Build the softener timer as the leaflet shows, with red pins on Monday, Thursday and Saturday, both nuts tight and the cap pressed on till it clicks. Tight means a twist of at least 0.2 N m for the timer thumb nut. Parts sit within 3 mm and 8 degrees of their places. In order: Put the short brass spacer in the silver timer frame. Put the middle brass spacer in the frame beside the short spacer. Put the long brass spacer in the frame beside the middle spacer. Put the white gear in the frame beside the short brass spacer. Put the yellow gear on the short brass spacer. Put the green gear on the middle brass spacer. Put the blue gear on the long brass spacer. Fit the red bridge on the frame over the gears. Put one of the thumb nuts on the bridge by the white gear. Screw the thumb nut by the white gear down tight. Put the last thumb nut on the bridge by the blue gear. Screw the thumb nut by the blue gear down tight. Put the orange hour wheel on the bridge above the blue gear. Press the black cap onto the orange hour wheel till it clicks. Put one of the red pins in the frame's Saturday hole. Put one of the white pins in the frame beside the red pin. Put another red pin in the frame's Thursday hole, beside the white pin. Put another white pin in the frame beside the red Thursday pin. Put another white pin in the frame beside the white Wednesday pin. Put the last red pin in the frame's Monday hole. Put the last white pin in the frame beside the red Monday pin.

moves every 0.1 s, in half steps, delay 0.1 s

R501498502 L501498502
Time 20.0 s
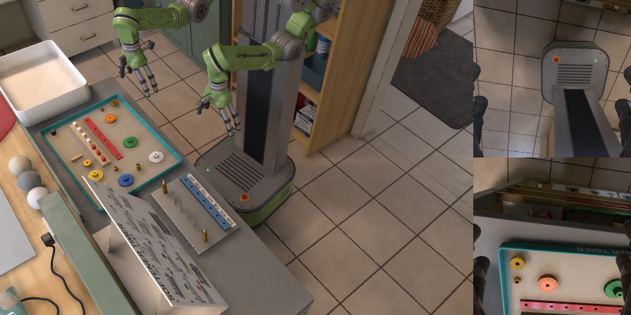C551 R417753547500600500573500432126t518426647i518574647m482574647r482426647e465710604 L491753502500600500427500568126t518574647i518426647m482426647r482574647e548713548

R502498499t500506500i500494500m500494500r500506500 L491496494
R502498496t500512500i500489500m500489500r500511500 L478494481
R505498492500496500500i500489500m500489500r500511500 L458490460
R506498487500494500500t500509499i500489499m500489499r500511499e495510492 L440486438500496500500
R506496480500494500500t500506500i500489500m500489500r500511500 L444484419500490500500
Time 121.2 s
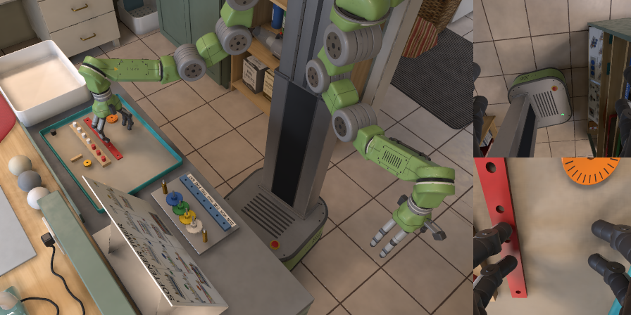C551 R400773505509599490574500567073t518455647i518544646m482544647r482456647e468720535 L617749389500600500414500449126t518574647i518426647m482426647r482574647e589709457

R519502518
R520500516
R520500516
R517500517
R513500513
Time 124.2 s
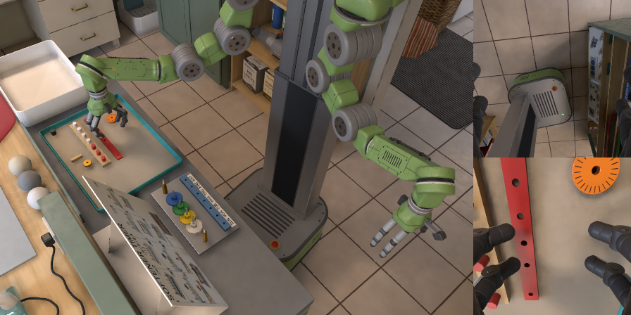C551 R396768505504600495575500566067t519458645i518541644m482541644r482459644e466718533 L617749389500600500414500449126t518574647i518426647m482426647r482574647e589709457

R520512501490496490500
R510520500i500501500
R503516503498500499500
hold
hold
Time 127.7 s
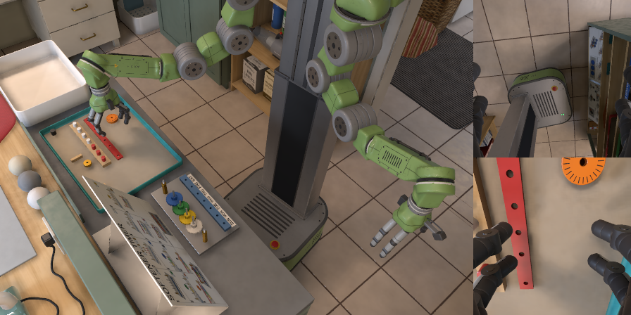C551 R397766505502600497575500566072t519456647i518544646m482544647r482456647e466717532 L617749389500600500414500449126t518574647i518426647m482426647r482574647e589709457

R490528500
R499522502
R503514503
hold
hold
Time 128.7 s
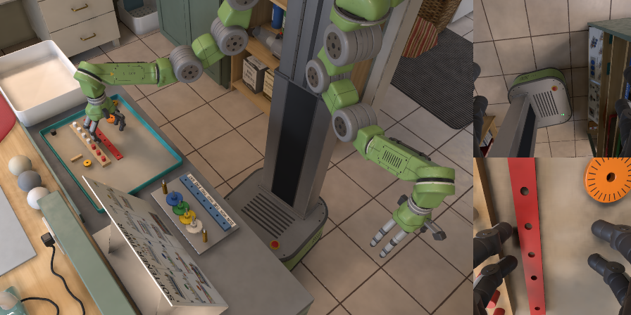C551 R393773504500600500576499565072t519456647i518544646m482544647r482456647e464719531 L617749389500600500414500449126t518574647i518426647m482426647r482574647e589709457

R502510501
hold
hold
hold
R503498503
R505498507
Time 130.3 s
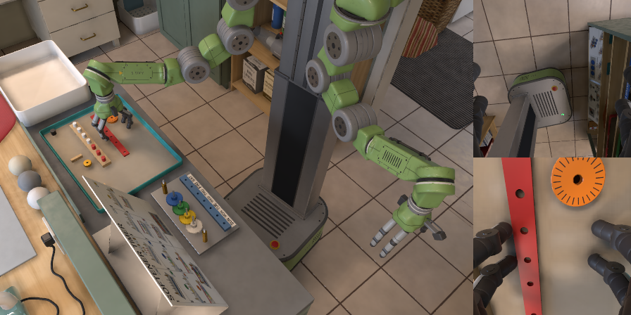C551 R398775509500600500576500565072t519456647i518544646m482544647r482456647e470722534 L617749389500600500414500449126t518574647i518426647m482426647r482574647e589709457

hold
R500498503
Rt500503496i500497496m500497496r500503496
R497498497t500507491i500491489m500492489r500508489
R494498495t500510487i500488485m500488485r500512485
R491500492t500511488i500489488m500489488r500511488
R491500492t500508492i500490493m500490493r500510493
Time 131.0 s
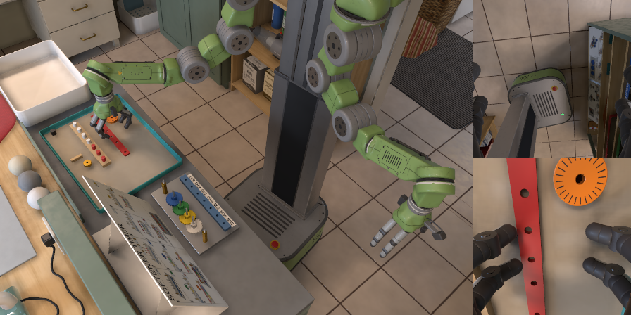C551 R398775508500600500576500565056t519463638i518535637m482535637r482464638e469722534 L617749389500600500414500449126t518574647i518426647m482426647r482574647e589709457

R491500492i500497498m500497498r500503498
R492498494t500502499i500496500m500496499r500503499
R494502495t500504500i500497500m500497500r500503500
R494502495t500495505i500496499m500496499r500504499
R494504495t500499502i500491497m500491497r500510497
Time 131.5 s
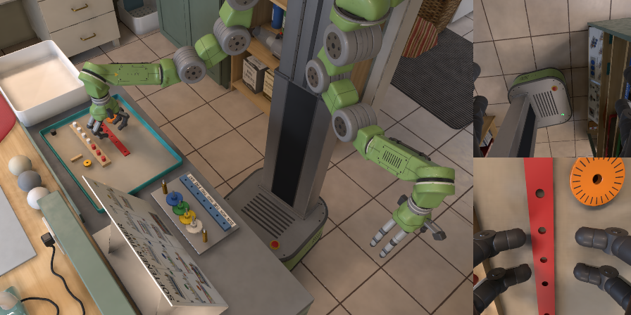C551 R395775506500600501576499565038t519472631i518526631m482527631r482473631e467721533 L617749389500600500414500449126t518574647i518426647m482426647r482574647e589709457

R495504496t500503499i500499500m500499500r500501500
R497504497
R498506499
R498504499i500502501
R500502500
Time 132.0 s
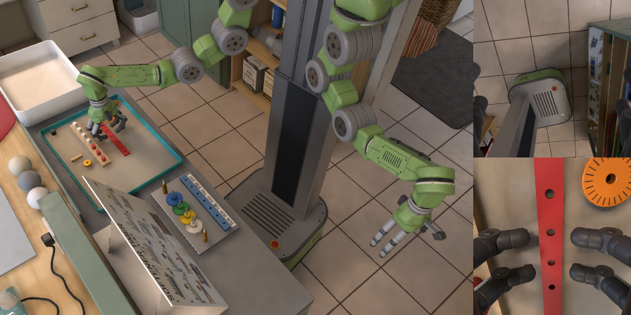C551 R394777505500600500576499565032t519475631i518523630m482524630r482476631e466720532 L617749389500600500414500449126t518574647i518426647m482426647r482574647e589709457

R500500500
hold
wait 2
R500506503499500502500
R502512504
R503512503
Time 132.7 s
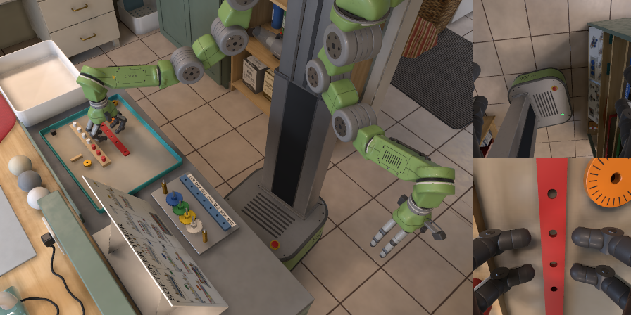C551 R394778505500600500576500565032t519476631i518524631m482524630r482476631e465721532 L617749389500600500414500449126t518574647i518426647m482426647r482574647e589709457

hold
hold
hold
R500498503500502500500t500506500i500495500m500495500r500505500
hold
Ri500495500m500495500r500505500
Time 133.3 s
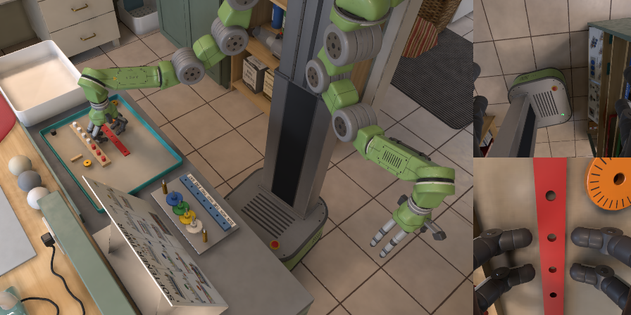C551 R394779505500600500576500564028t519478631i518522631m482522631r482477631e466721532 L617749389500600500414500449126t518574647i518426647m482426647r482574647e589709457

R502498501t500502500i500495500m500495500r500505500
Rt500502500i500495500m500495500r500505500
Ri500495500m500495500r500505500
Rt500503500i500499500m500499500r500501500
Rt500500498i500497498m500497498r500503498
Rt500502498i500494497m500495497r500506497
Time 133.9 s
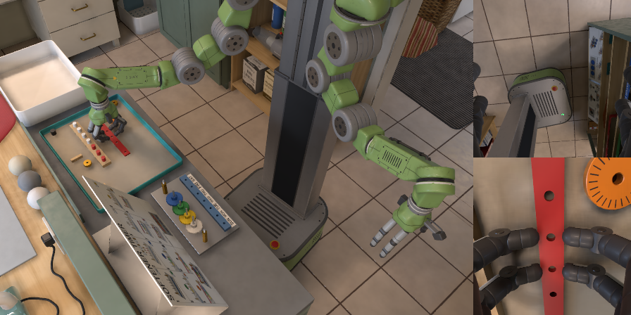C551 R394779505500600500577500564018t519483631i518517631m482517631r482483631e466721532 L617749389500600500414500449126t518574647i518426647m482426647r482574647e589709457

hold
Ri500495498
Ri500496498
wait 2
R502484501
R504462498
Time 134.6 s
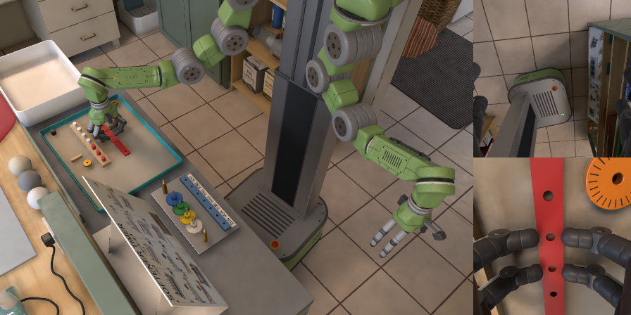C551 R394779505500600500577500564017t519483630i518515630m482516630r482483630e466721532 L617749389500600500414500449126t518574647i518426647m482426647r482574647e589709457

R513438487m500495498r500506497
R529426470t500502499i500495498m500494498r500507497
R549424445t500503498i500494497m500493497r500508496
R569432424i500493496
R580444410t500504498i500492496m500492496r500510495
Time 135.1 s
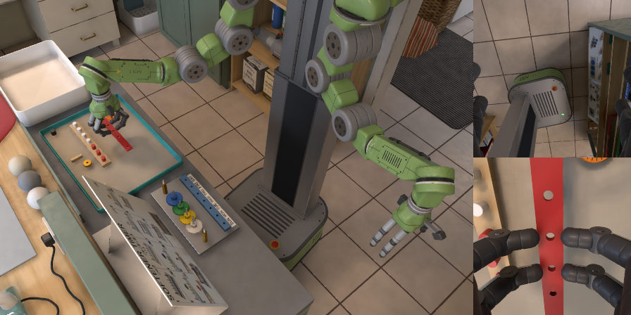C551 R401763496499600500577501564017t519483630i518515630m482516630r482483631e468718530 L617748390500600500414500449126t518574647i518426647m482426647r482574647e589709457

R584456406
R585464404
R585470404500502497500
R585472404
R586474402
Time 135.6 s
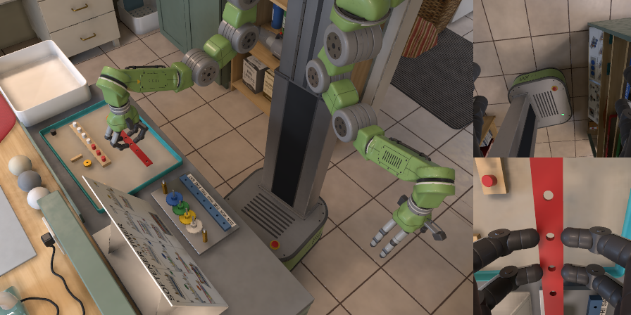C551 R422753472499600500577500564016t519483630i518515630m482516630r482483631e477714522 L617749389500600500414500449126t518574647i518426647m482426647r482574647e589709457

R588480404
R588482404498502499500
R588486404
R586488402
R588492404
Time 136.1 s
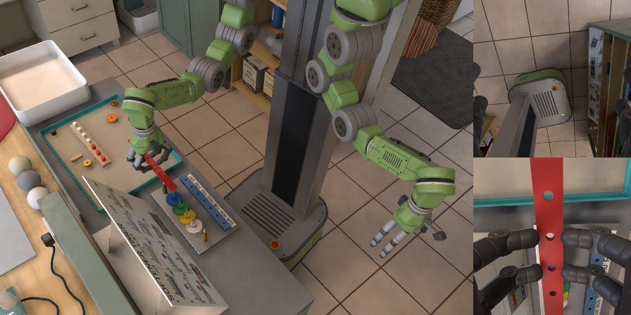C551 R445748446500600501578500563016t519483630i518515630m482516630r482483631e482711510 L617749389500600500414500449126t518574647i518426647m482426647r482574647e589709457

R585494407
R576500415
R566508427
R549520445
R533528465497502500500
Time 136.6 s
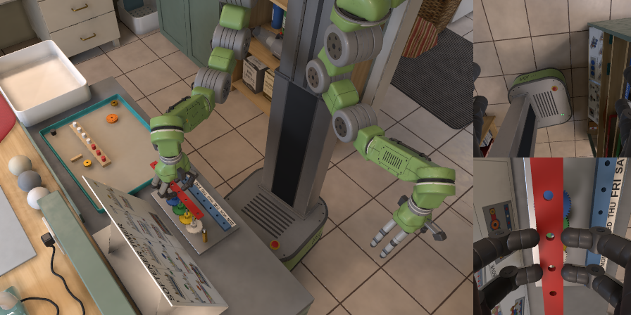C551 R464749424500600501578499563016t519483630i518515630m482516630r482483631e488709494 L617749389500600500414500449126t518574647i518426647m482426647r482574647e589709458

R515528484
R504524498
R499516504
hold
hold
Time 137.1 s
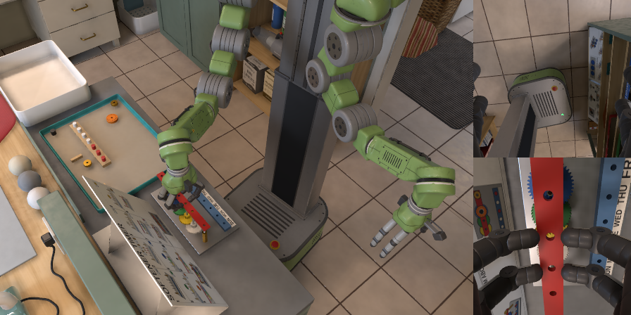C551 R467755420500600500578500562016t519483630i518515630m482516630r482483631e490712492 L617749389500600500414500449126t518574647i518426647m482426647r482574647e589709458

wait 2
Re500472500
R497498503
Re500472500
hold
Rr500511494
hold
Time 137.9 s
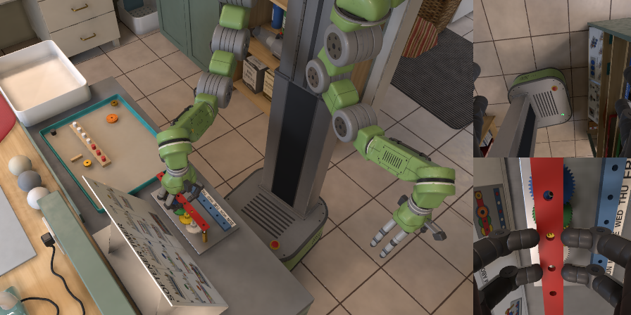C551 R467755420500600500578500562016t519483630i518515630m482516630r482483631e489712492 L617749389500600500414500449126t518574647i518426647m482426647r482574647e589709458

hold
R502498504499500502500
R503500505
R503504505499502502500
R502508504
R500510503
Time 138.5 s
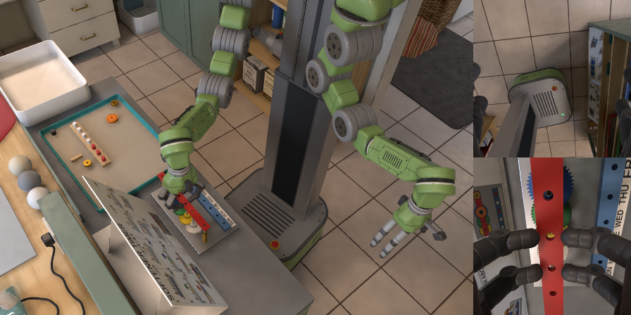C551 R468756420499600499579501562016t519483630i518515630m482516630r482483631e490713493 L617749389500600500414500449126t518574647i518426647m482426647r482574647e589709458

R500510503
R499512504
R499512504
R499510504
R500510503
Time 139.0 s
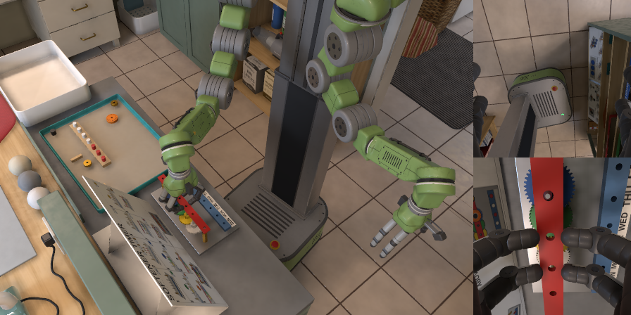C551 R468759420499600499579501561016t519483630i518515630m482516630r482483631e490714493 L617749389500600500414500449126t518574647i518426647m482426647r482574647e589709458

R500510503
R500510503
R500510503
R500510503
R500510503
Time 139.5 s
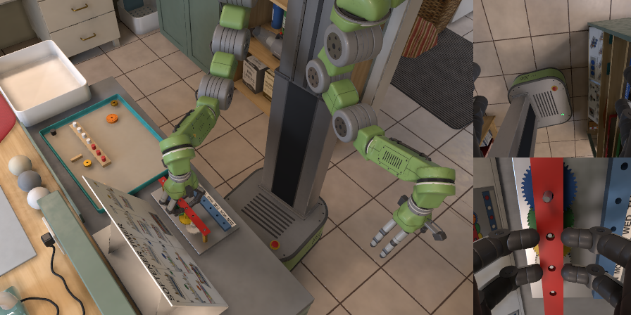C551 R468762420499600499579501561016t519483630i518515630m482516630r482483631e490715493 L617749389500600500414500449126t518574647i518426647m482426647r482574647e589709458

R499506504
Rt500503499m500491495r500511493
hold
R500498503
Ri500493497m500492496r500510494
Rt500501500i500497499m500496499r500505498
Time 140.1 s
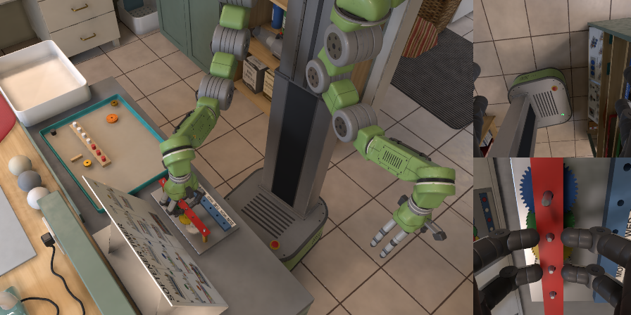C551 R468764421499600499579501561016t519483630i518515630m482516630r482483631e490716494 L617749389500600500414500449126t518574647i518426647m482426647r482574647e589709458

Rt500499500i500501500m500501500r500500501
Rr500499500
Rt500498500i500502500m500502500r500498500
Rt500497500i500503500m500503500r500497500
Rt500495500i500506500m500506500r500495500
Rt500497500
Rt500498500i500504500
hold
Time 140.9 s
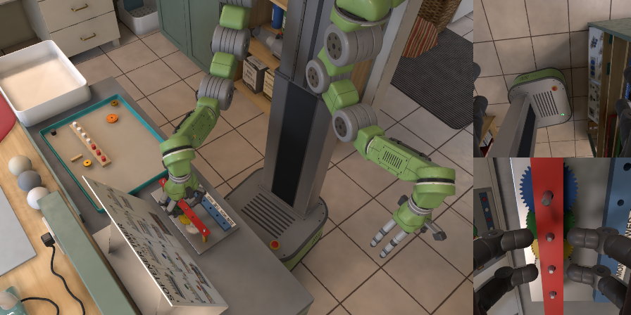C551 R468764421499600499579501561027t519478630i518521630m482521630r482478631e490716494 L617749389500600500414500449126t518574647i518426647m482426647r482574647e589709458

Ri500501500
R500488503
R500474503
R500468503
R500472503
R500480503
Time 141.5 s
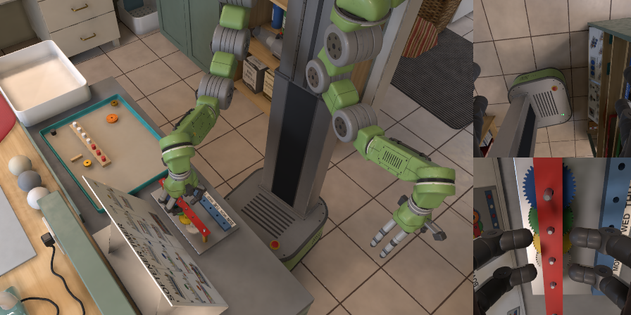C551 R468760420499600499579502561029t519477630i518522630m482522630r482478631e490714493 L617749389500600500414500449126t518574647i518426647m482426647r482574647e589709458

hold
hold
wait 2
Rt500497504i500504504m500504504r500496503
Rt500486511i500516513m500516513r500484512
Rt500471516i500535517m500535517r500465517
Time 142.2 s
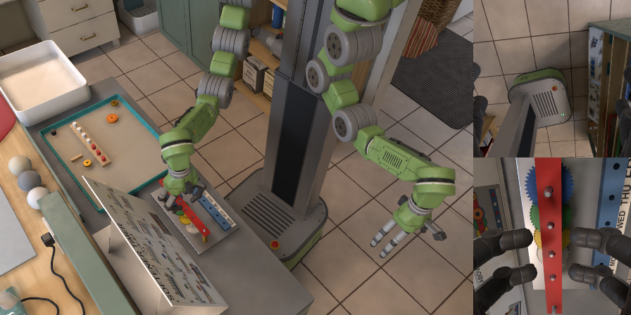C551 R468758420499600499579501561030t519477631i518523631m482523631r482477631e490713493 L617749389500600500414500449126t518574647i518426647m482426647r482574647e589709458

Rt500460513i500545512m500545512r500455512
Rt500464506i500532505m500532505r500468505
Rt500476500i500520499m500520499r500480499
hold
Ri500504499m500504499
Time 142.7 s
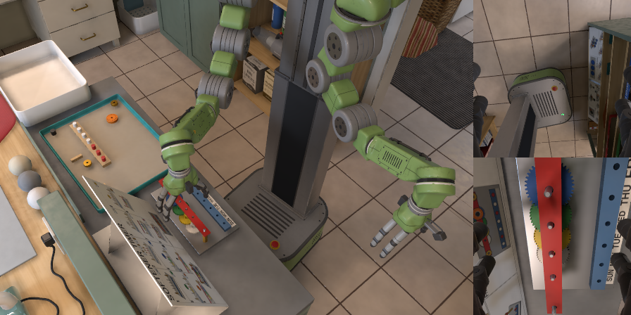C551 R468758420499600499579501561125t519430648i518570648m482570647r482430648e490713493 L617749389500600500414500449126t518574647i518426647m482426647r482574647e589709458

R499498504t500502500i500500499m500499500r500500499
R488496511t500509500i500494500m500493500r500507500
R475494521500500497500t500512500i500489500m500488500r500512500
R456490542t500511500i500488500m500489500r500512500
R440488565500500497500t500508499i500489499m500490499r500511499
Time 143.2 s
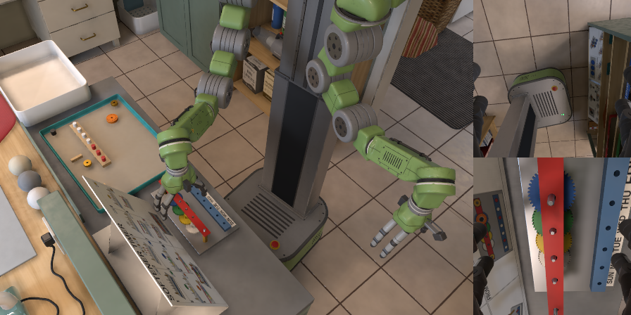C551 R465757422499600499579501561118t519434647i518568647m482566647r482433647e489714494 L617749389500600500414500449126t518574647i518426647m482426647r482574647e589709458

R430488590500502497500t500505500i500489500m500489500r500511500
R426488605t500504500i500489500m500489500r500511500
R427488613498502499500t500505500i500488500m500488500r500512500
R430490619498502499500t500507500i500490500m500496500r500505500
R434492621500504497500t500508500i500495500m500496500r500505500
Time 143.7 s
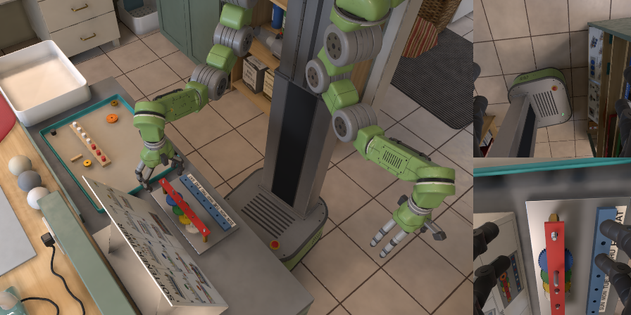C551 R448754444501600497580501561090t519444647i518550647m482550647r482450647e484717509 L617749389500600500414500449126t518574647i518426647m482426647r482574647e589708458

R436494621498504496500t500509500i500497500m500497500r500503500
R438496622t500498500i500497500
R441496625498502499500t500501500i500490500m500490500r500510500
R443498626500504497500i500499500m500499500r500501500
R444500627498504496500t500502500m500499500
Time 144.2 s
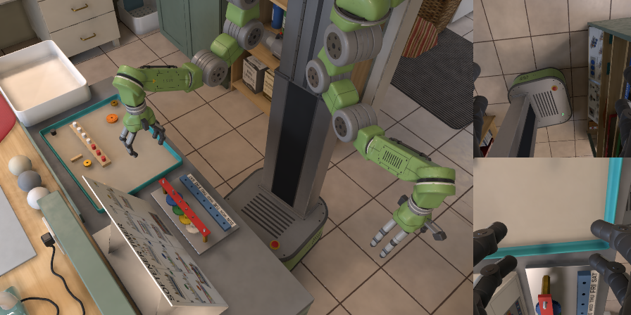C551 R432752475503600494581501558076t519450647i518542647m482544647r482457647e484717527 L617749389500600500414500449126t518574647i518426647m482426647r482574647e589709457

R446502628498504496500t500504500i500505500m500503500
R449504628498504499500i500503500
R450508626498502499500
R451510628498502499500
R451514628498502499500
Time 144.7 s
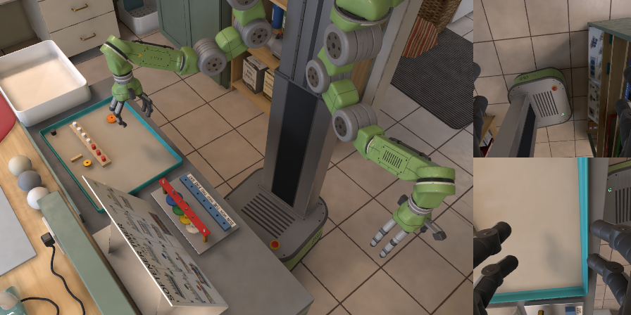C551 R418753506506599491583500556073t519455647i518544647m482543647r482456647e483716538 L617749389500600500414500449126t518574647i518426647m482426647r482574647e589709457

R454518627498504499500
R458524623
R461532615498502499500
R470542591
R480548563
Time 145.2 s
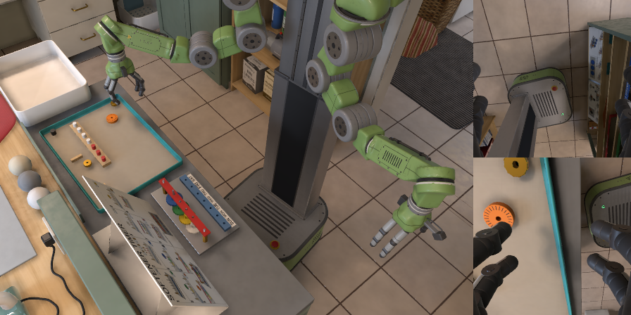C551 R407759537507599488584500554072t519455647i518544647m482544647r482456647e477715547 L617749389500600500414500449126t518574647i518426647m482426647r482574647e589709457

R490546535
R497536516
R502520504
R502508501
hold
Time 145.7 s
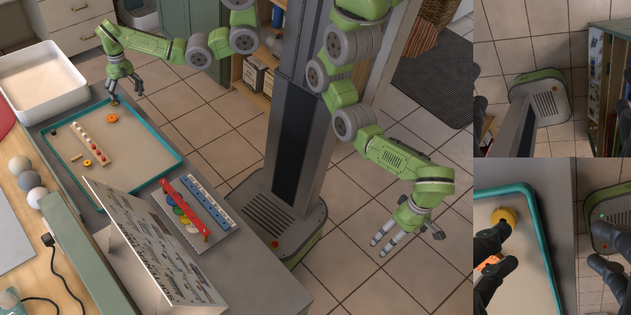C551 R404769546508599488584500554072t519455647i518544647m482544647r482456647e475719549 L617748389500600500414500449126t518574647i518426647m482426647r482574647e589709457

hold
hold
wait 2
R503500500
hold
hold
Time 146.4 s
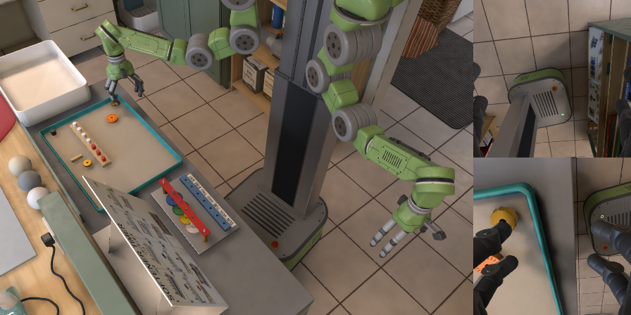C551 R404769546507599488584500554072t519455647i518544647m482544647r482456647e475720549 L617748389500600500414500449126t518574647i518426647m482426647r482574647e589709457

hold
R504508501
R507514501
R506512502
hold
R502500501
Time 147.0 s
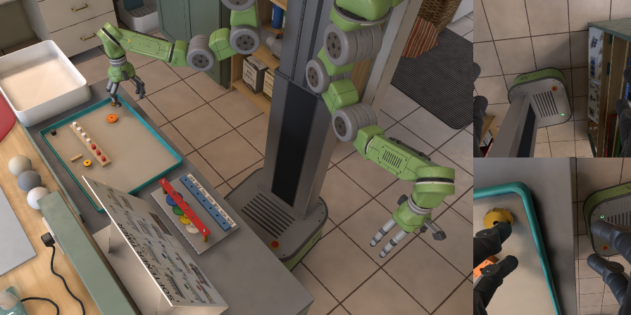C551 R405771546507599488584500554073t519455647i518544647m482544647r482456647e476721549 L617749389500600500414500449126t518574647i518426647m482426647r482574647e589709457

hold
Rt500501499
R497502500
R493502499
R488502498
R485500496
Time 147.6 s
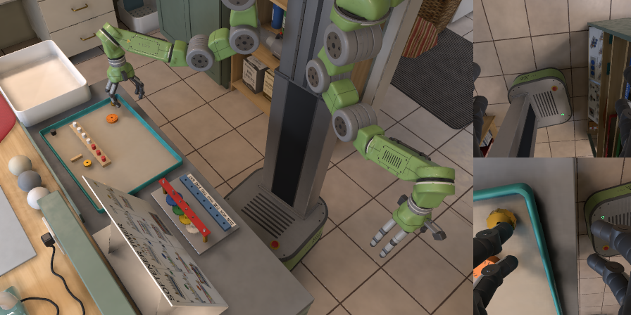C551 R404771546507599488584500554071t519457646i518544647m482544647r482456647e476721549 L617749389500600500414500449126t518574647i518426647m482426647r482574647e589709457

R483500496
R483500496
R487500497
R491500498t500498501
hold
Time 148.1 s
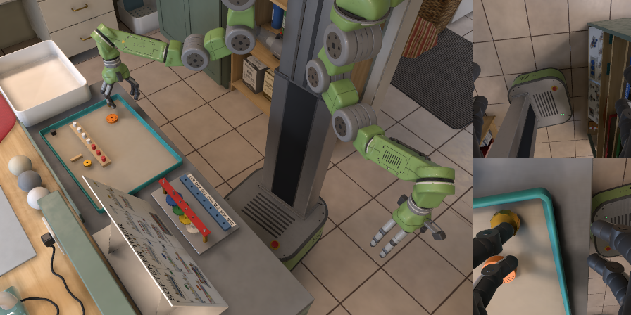C551 R400771544507599488584500554070t518457646i518544647m482544647r482456647e472720549 L617749389500600500414500449126t518574647i518426647m482426647r482574647e589709457

hold
Rt500498501
hold
R500500500t500502500i500497500m500497500r500503500
R500488500t500508500i500492500m500492500r500508500
R500474500t500511500i500488500m500488500r500512500
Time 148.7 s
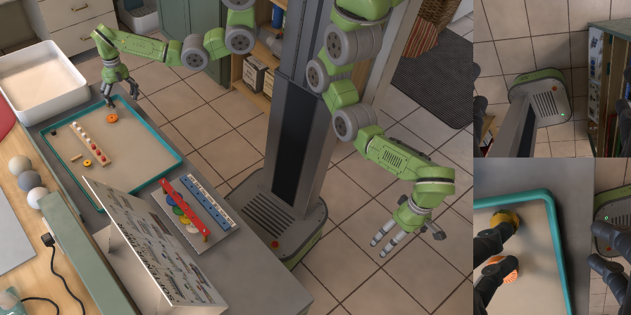C551 R399771544507599488584501554069t518458647i518543647m482543647r482457647e471720549 L617749389500600500414500449126t518574647i518426647m482426647r482574647e589709457

R491464495504504501500t500512500i500488500m500488500r500512500
R482464488507506503500t500512500i500488500m500488500r500512500
R465476477512508507500t500503499i500496499m500496499r500504499
R453494470514510508500t500507498i500490498m500490498r500509498
R457514473512510507500t500503500i500496500m500496500r500504500
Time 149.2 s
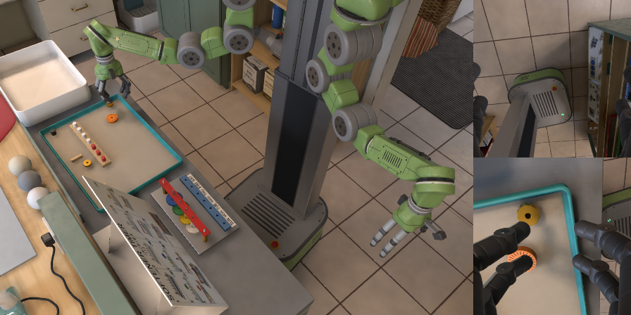C551 R394764541503600494587500550040t518472647i518528646m482528646r482472646e468717547 L617748390500600500414500449126t518574647i518426647m482426647r482574647e589709457

R471526482509508505500t500504500i500496500m500496500r500504500
R488530493505504504500t500506499i500492499m500492499r500508499
R498524499t500500501i500500501m500501500r500500501
R503512503t500499501i500501501
R503502503t500497501i500504501m500504501r500496501
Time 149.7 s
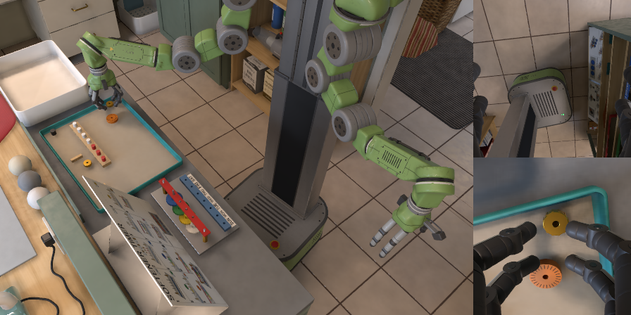C551 R388771537501600500589499546028t518478646i518521646m482521646r482479646e464718544 L617748389500600500414500449126t518574647i518426647m482426647r482574647e589709457

hold
hold
R504508501
R507516503
R507520503
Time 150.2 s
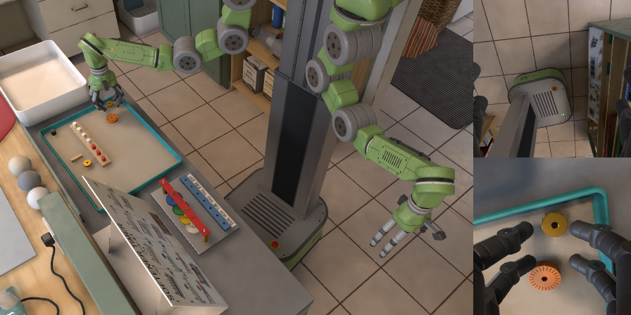C551 R389772537500600500589500546033t518476647i518524647m482524647r482476647e465719544 L617749389500600500414500449126t518574647i518426647m482426647r482574647e589709457

R503518503
R502512501
hold
hold
R502498501
Rt500504500i500497500m500497500r500503500
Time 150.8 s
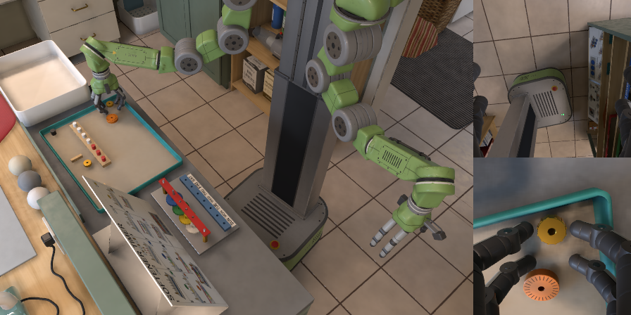C551 R389775538500600500589500546033t518476647i518524647m482524647r482476647e466721544 L617748389500600500414500449126t518574647i518426647m482426647r482574647e589709457

Rt500506500i500495500m500495500r500505500
R502496501i500495500m500495500
Rt500506500i500495500m500495500r500505500
Rt500506500i500495500m500495500r500505500
Rt500501500i500499500m500495500r500505500
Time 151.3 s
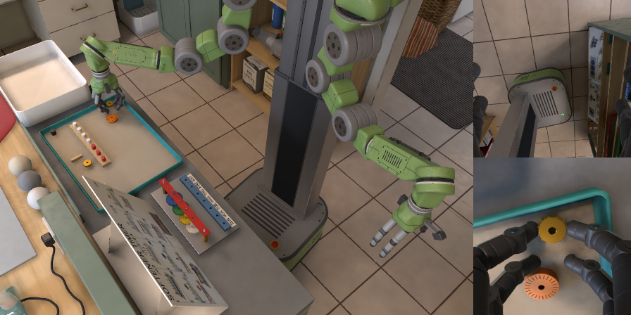C551 R389775538500600500589500546022t518482647i518520647m482519647r482481647e466720544 L617748389500600500414500449126t518574647i518426647m482426647r482574647e589709457

Rt500500499m500495500r500505500
Rm500495500r500505500
Rm500495500r500505500
Rm500495500r500505500
Rm500495500r500505500
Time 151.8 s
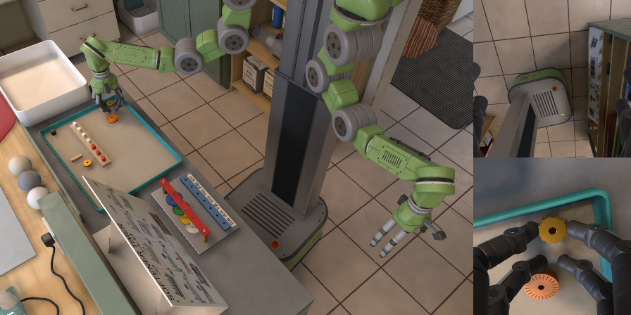C551 R389775538500600500589500546022t518482647i518520647m482512647r482488647e466720544 L617748389500600500414500449126t518574647i518426647m482426647r482574647e589709457

Rm500495500r500505500
Rm500495500r500505500
Rt500504499i500493498m500495498r500505498
Rt500513495i500480492m500484491r500516491
Rt500521490i500470485m500474483r500526483
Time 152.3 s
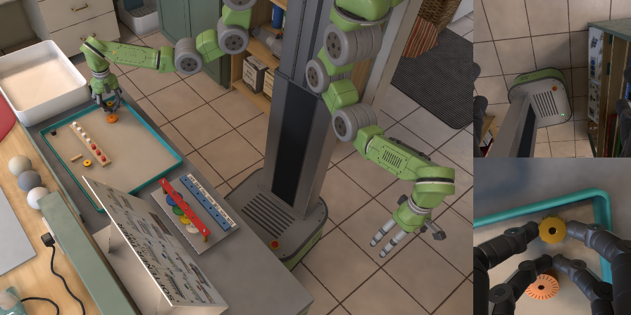C551 R389775538500600500589500546021t518482647i518519647m482506647r482493647e466720544 L617748389500600500414500449126t518574647i518426647m482426647r482574647e589709457

Rt500523489i500468483m500471481r500529481
hold
Ri500469484
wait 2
R502480501
R503460500
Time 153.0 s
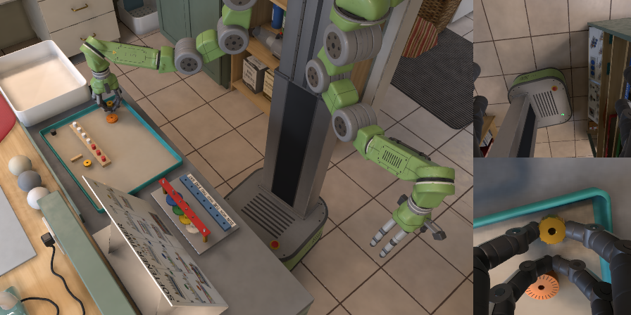C551 R389774538500600500589500546018t518484646i518517646m482505645r482495645e466720544 L617748389500600500414500449126t518574647i518426647m482426647r482574647e589709457

R511442486500494500500
R526436464500488500500
R544438435500478500500
R560446410500470500500
R572456394501464498500
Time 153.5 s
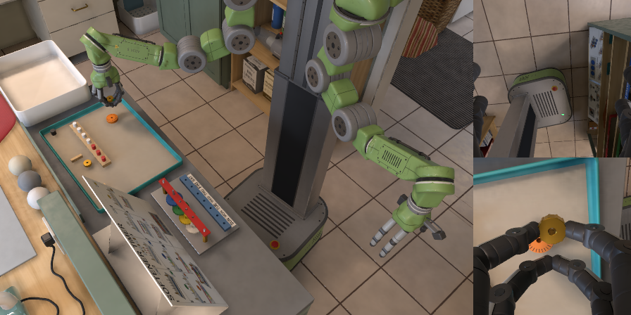C551 R395760528499600500583501555018t518484646i518517646m482505645r482495645e469717542 L617748390500600500414500449126t518574647i518426647m482426647r482574647e589709457

R578466391501460498500
R579472389500456497500
R580476390498454499500
R582480391498452499500
R585482394500450497500
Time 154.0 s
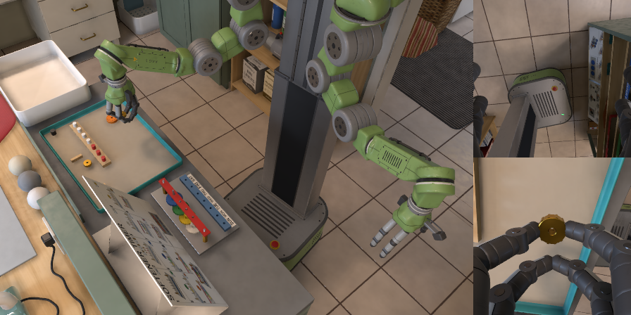C551 R415752500499600500558500582018t518484646i518517646m482505645r482495645e480714534 L617749389500600500414500449126t518574647i518426647m482426647r482574647e589709457

R588484394500448497500
R590486395498448499500
R591488396498450499500
R594488399498452499500
R597488401498454499500
